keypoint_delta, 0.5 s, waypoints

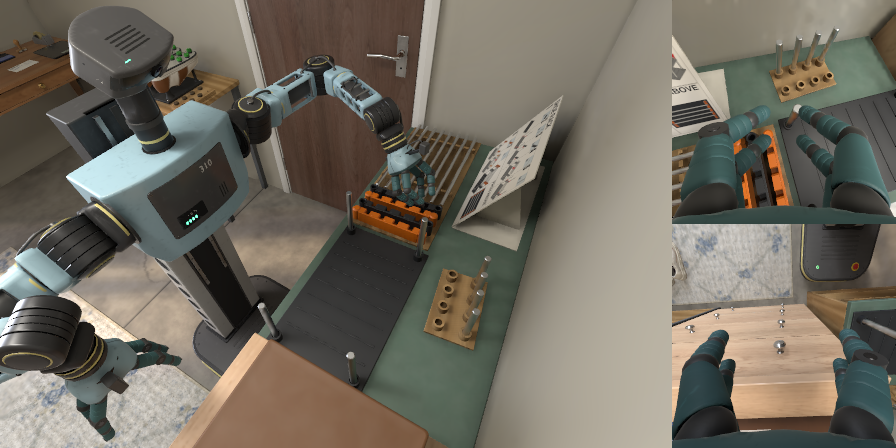R -375 580 168, 0 100 0, 55 0 83, 112, tips 19 -66 131, 19 66 131, -19 66 131, -19 -66 131. L 168 617 621, 42 76 -50, -72 -5 -69, 29, tips 19 23 131, 19 -22 131, -19 -22 131, -19 22 131. Base. Camera 835, -6 75 66, 100 7 0

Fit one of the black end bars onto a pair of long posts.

R500500500500500500500500500t500500500i500500500m500500500r500500500 L522537527432557596410554603t500500500i500500500m500500500r500500500 B500500500
